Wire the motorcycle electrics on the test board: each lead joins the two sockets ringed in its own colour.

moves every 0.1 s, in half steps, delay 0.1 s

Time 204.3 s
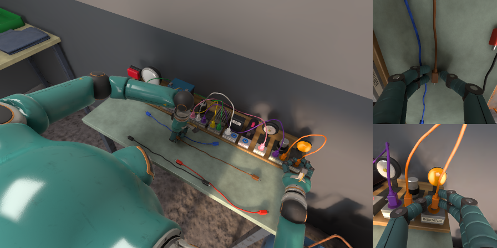C550 R617665346547520586588483455006t500488644i512511646m488512646e553651230 L498678379492599506445500417019t500519646i512483646m488482647e430613384

Rt500514494i500488495m500487495 Lt500498500i500500501m500502500
R501520499497502503500t500520490i500483493m500482492 L497506500t500494498i500503500m500504499
R501534499494502503500t500521489i500483492 Lt500487495i500509498m500510497
R500538497m500481492e492508506 Lt500480491i500516494m500516494
R500536497493500504500i500482492e490510504 L499506501t500480490i500517493m500516493
R503530497490500507500e496506507 Lm500516493
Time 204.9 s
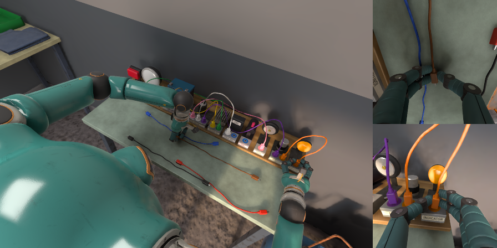C550 R616667346548520586588482455006t500489644i512511646m488512646e552652231 L498678379492600506445500417007t500511643i512487645m488487645e430613384

R503530500486500509500m500481491e502502507
R501532499496500504500e490508504
R500532494508502497500e480514500
Re483512500
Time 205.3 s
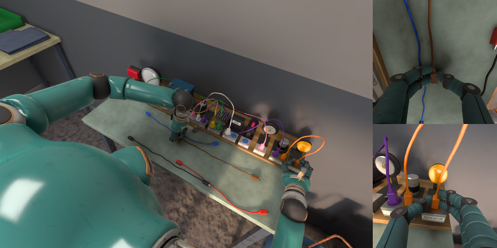C550 R616667346547522585588483456005t500489644i512511646m488513646e551653232 L498678379492600506445500417006t500511643i512488644m488487645e430613384

R503530497494500506500
R503530497489500509500
R503530497
hold
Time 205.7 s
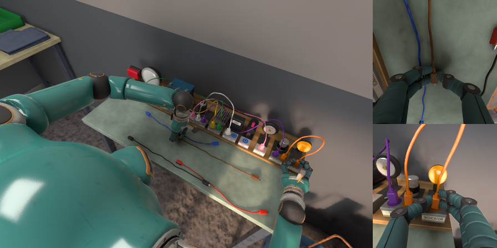C550 R616667346548519586588483455005t500489644i512511646m488513646e550654232 L498678379492600506445500417006t500511643i512488644m488487645e430613384

hold
R501518499t500518491i500484493m500482493 L501494501t500484492i500513495m500514494
R501508499t500517492i500486494m500484493 L499480501t500487494i500511496m500512495
R501504499t500512495i500490496m500488495 L499452501501498499500t500491496i500508498m500509497
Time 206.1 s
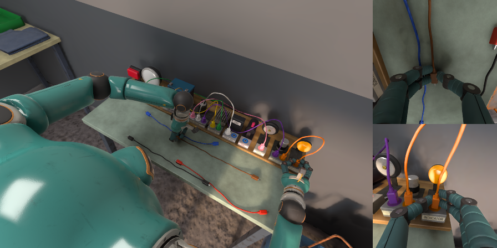C550 R616667346548521585588483455005t500489644i512511646m488513647e550654232 L497678379491599506445500417006t500511643i512488645m488487645e430613384

R499502499t500502499i500498499m500496498 L497432503504496496500t500495498i500504499m500506498
R499502496t500495501i500504500m500502500 L489424503507492493500t500495499m500505499
R494500489t500494501i500505500m500503500 L479430505508488489500t500496499i500504499
R483494472t500494501i500505500 L469448506511486483500
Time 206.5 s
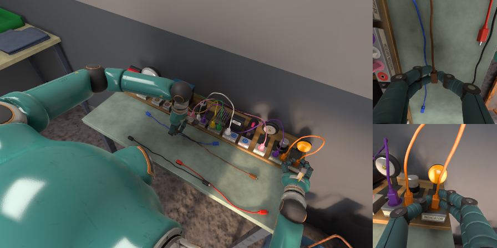C550 R616666345548522585588483455009t500487644i512512646m488514647e550655232 L496665379495599508448504415007t500512644i512488645m488486646e427607388

R473488457t500497501 L465468508512484481500
R465484450494498497500t500499500i500501500e470500451 L462486508511484483500
R458482448487496493500t500499500i500502500m500502500e471496447 L462496508511486483500e439512505
R450480454477494489500t500499500 L461502509510486481500
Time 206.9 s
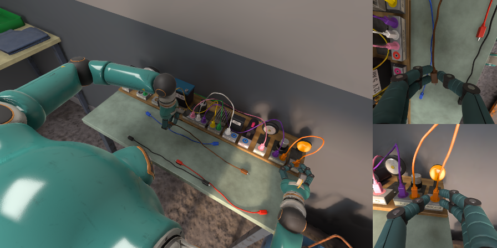C550 R611664337547524585588482456017t500482646i512517646m488516647e545655223 L489656381506598518459519411008t500512644i512488646m488486646e415604391

R440480461470492485500 L462504510510484481500
R436476468467490482500 L463500512508484480500
R435482473466488484500 L463502509508486480500
R439486485466486484500 L461502509508488480500
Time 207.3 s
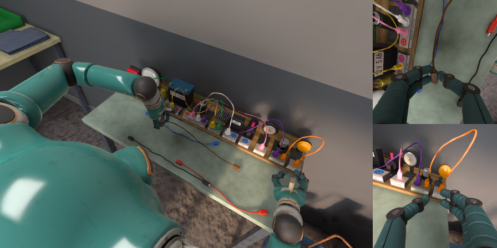C550 R599659328546535581587464466020t500481645i512518646m488518647e541652213 L482656383518595527473531409008t500512644i512488646m488486646e401606391

R446490501466486484500 L461502509507488479500
R454494513467486485500 L462502510505486477500
R458498520466484486500 L462502510505486477500
R461498523466482486500 L462500510504488476500
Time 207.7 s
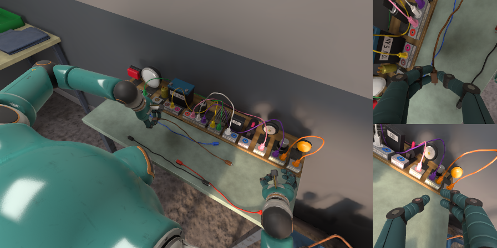C550 R587657327544549575584448485020t500481645i512518646m488518647e547648212 L473656386530589534488539409008t500512644i512488646m488486646e386607388

R462498525467482488500 L462500510504488476500
R462500525467480488500 L462500510504488476500
R461500523467480488500e547482555 L461502509502490475500
R461498523469480489500e542482560 L462502510501490473500
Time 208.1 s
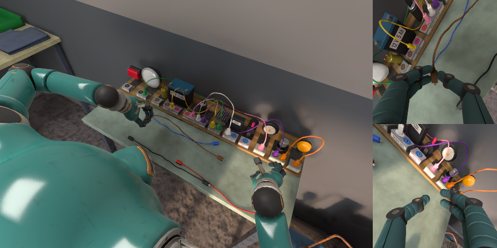C550 R578656332540562567578438510020t500481645i512518646m488518647e559643221 L466655388542581541504543410008t500512644i512488646m488486646e369607383

R461498523469478489500e540480565 L462502510501490476500
R462498525470476491500e538480567 L462500510501490476500
R462500525469476492500 L462502510500490475500e430488451
R462498525470476493500 L462500510500492475500e433490446
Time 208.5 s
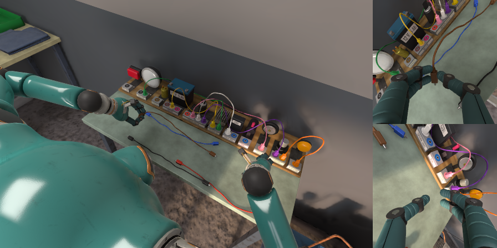C550 R570656336536573558569437537020t500481645i512518646m488518647e568639235 L458655390553572545518542411008t500512644i512488646m488486646e353604374

R461498523470474493500 L462500510500492475500e437496441
R461498523472474495500 L465502513498492473500e444512434
R461498526472474495500e529458573 L468504519498492473500e448540424
R461498526472474495500e535438573 L476504530500492475500e462556430
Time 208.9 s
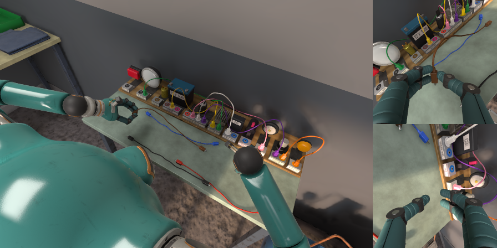C550 R561656341531583546556445562020t500481645i512518646m488518647e573635251 L450654392564561548531536412008t500512644i512488646m488486646e340603361

R462500522472472498500e525446572 L488508544500492475500e482562446
R464496523473472499500e517452569 L506506556500492475500e505574463
R462500525473472499500e507458568 L522512561500492475500e524588476
R462496525475470500500e504454568 L533508563501492473500e541594481
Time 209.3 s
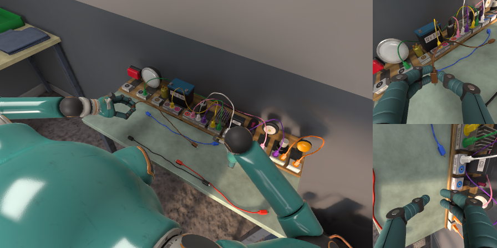C550 R553656346526591534539458582020t500481645i512518646m488518647e578623266 L448655401571548551542529414008t500512644i512488646m488486646e336617349

R462500525475470503500e499458564 L538510562501492473500e552594484
R461500523475470503500e495458562 L540514562502492475500e562594485
R461496526476470505500e491460561 L543512562504490476500e571588485
R462498525476470505500e488458558 L545514557504490476500t500494498i500505498m500506498e580586481
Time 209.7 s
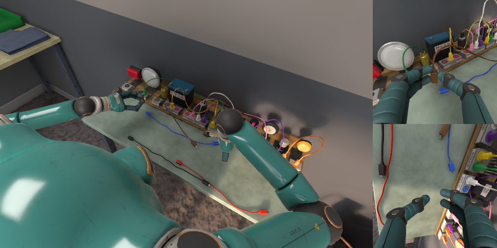C550 R544656351519596521519476595020t500481645i512518646m488518647e578614281 L456657415576533556552520417008t500512644i512488646m488486646e347636346

R464500523477470506500e485464555 L546516550505488477500t500493497m500507497e587582476
R465498522480470506500e484466551 L542516540510486479500t500492497i500506498m500508497e589576469
R469500517482472507500e485470544 L533514529511486483500e582562465
R479498513486480506500e486478531 L523508519507490490500t500494498i500505499m500506498e560542472
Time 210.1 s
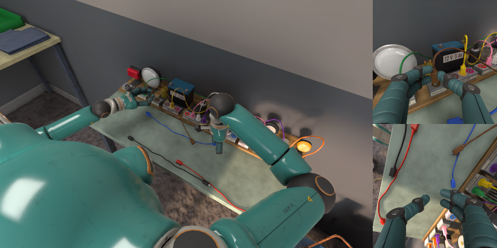C550 R536655355513599507497493600020t500481645i512518646m488518647e575606293 L466660427576517563562514423007t500512644i512488646m488487646e365653342

R489498509492490503500 L514504511504494496500t500496499i500503499m500505499e539522482
R494502503497496500500 L507504504
Lt500495498i500504498m500506498
Lt500494498
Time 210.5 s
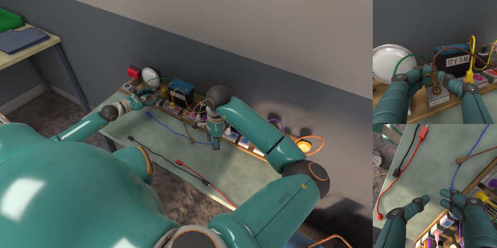C550 R533655357511599501487500599020t500481645i512518646m488518647e573603298 L469661430573510568566514426008t500512645i512488646m488486647e374659338

hold
hold
L499504499501500499500
L500508497501500496500
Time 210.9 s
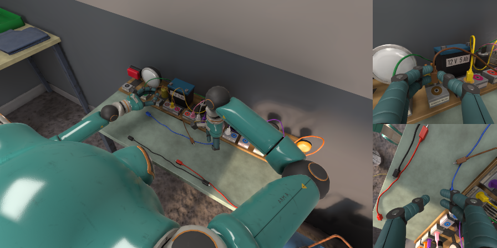C550 R533655357510599501487500599020t500481645i512518646m488518647e573603297 L469661430573511568566514426008t500512645i512488646m488487646e374659338

L500514497
L499516499500500497500e505508489
L499520499e507508490
L499522499
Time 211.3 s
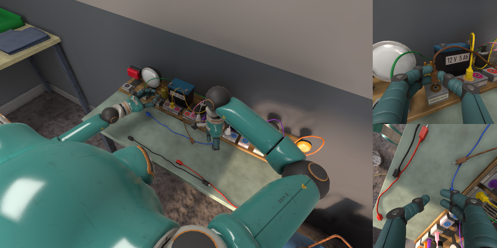C550 R533656357510599501487500599020t500481645i512518646m488518647e573603298 L469664429573508568566513426008t500512645i512488646m488487646e375661336

L500516500
L500516500
Lt500493497i500506498m500507497
Lt500492497m500508497
